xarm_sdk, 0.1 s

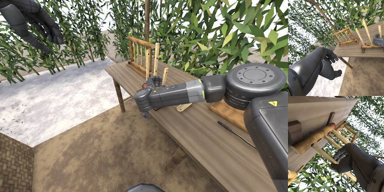R 627 -65 156, 59 -79 -14, 77 61 -17, 8, tips 16 31 125, 21 56 126, 4 52 125, -12 51 122, -27 50 110. L 462 300 413, 25 -4 -97, -95 17 -26, 35, tips 15 -22 125, 21 -71 125, 4 -72 125, -13 -72 121, -28 -74 110. Base. Camera 165 8 489, 73 5 -68, 6 -100 -1
right.set_servo_cartesian([626.7, -64.5, 156.0, -129.3, 77.0, 178.2])
right.set_gripper_position(67)
right.move_thumb(16.1, 31.4, 125.0)
right.move_index(20.7, 55.7, 125.5)
right.move_middle(4.2, 52.4, 125.4)
right.move_ring(-12.2, 50.7, 121.6)
right.move_little(-27.4, 50.4, 109.6)
left.set_servo_cartesian([461.7, 299.8, 412.6, -165.1, 0.1, -100.2])
left.set_gripper_position(307)
left.move_thumb(15.1, -21.7, 124.7)
left.move_index(21.1, -71.1, 125.4)
left.move_middle(3.7, -71.7, 124.9)
left.move_ring(-12.6, -71.7, 121.3)
left.move_little(-27.5, -73.7, 109.5)
base.move(0.0, 0.0, 0.0)

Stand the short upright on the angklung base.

right.set_servo_cartesian([626.6, -64.6, 149.0, -128.7, 76.7, 178.9])
right.set_gripper_position(0)
right.move_thumb(17.0, 41.5, 122.8)
right.move_index(20.9, 50.8, 124.0)
right.move_middle(4.1, 47.5, 122.7)
right.move_ring(-12.9, 50.8, 121.4)
right.move_little(-27.4, 50.3, 109.5)
left.set_servo_cartesian([461.8, 299.7, 412.4, -165.2, 0.2, -100.2])
left.set_gripper_position(309)
left.move_thumb(15.2, -21.6, 124.4)
left.move_ring(-12.6, -71.3, 122.0)
left.move_little(-27.6, -73.9, 109.5)
base.move(-0.2, -0.1, 0.0)
